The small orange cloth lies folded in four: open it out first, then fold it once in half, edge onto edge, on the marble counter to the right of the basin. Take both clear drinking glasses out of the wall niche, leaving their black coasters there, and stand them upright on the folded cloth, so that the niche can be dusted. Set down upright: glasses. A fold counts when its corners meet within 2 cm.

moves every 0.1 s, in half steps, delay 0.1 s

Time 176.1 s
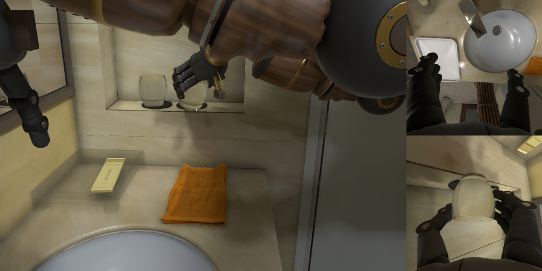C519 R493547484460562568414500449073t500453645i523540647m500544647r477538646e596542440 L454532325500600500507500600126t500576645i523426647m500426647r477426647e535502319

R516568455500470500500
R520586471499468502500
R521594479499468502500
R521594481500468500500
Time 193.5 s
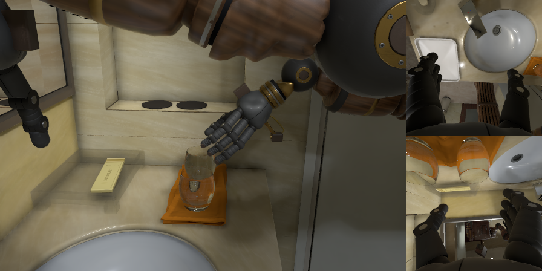C519 R506566438421562497504499400104t500438645i523560647m500560647r477560647e636544435 L454532325500600500507500600126t500576645i523426647m500426647r477426647e535502319

R512484502
hold
hold
hold
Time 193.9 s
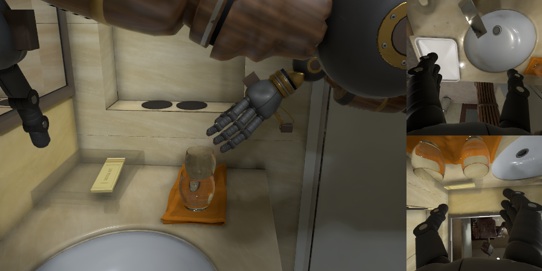C519 R509561438421562503497500400104t500438645i523560647m500560647r477560647e638544430 L454532325500600500507500600126t500576645i523426647m500426647r477426647e535503319

hold
hold
hold
hold
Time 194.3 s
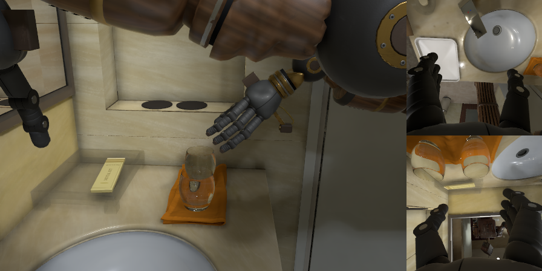C519 R509561438421562503497500400104t500438645i523560647m500560647r477560647e638544430 L454532325500600500507500600126t500576645i523426647m500426647r477426647e535503319

hold
hold
hold
hold
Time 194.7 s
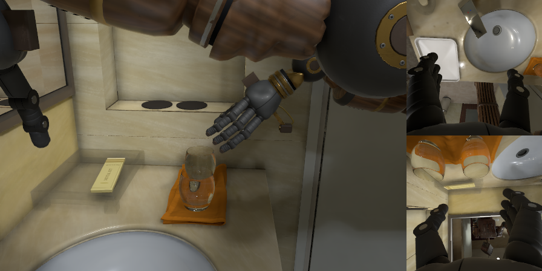C519 R509561438421562503497500400104t500438645i523560647m500560647r477560647e638544430 L454532325500600500507500600126t500576645i523426647m500426647r477426647e535503319

hold
hold
hold
hold
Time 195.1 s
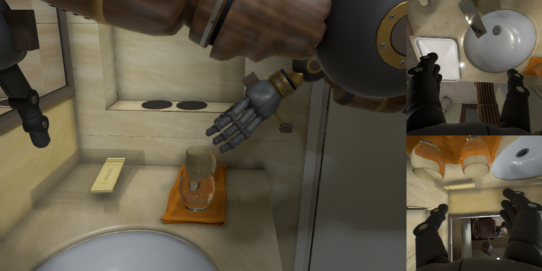C519 R509561438421562503497500400104t500438645i523560647m500560647r477560647e638544430 L454532325500600500507500600126t500576645i523426647m500426647r477426647e535503319

done
